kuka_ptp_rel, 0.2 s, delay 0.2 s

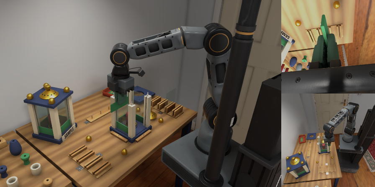R joints -52 6 101 1 72 -50, 307 318 1033, 0 1 -100, -98 -21 0, 4. Torso joints 414. Base. Camera -392 776 1516, 69 -55 -48, -61 -79 2

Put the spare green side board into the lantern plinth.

PTP_REL {A1 8.02, A2 -2.73, A3 0.48, A4 0.01, A5 2.31, A6 -8.01}
GRIP(0.0)
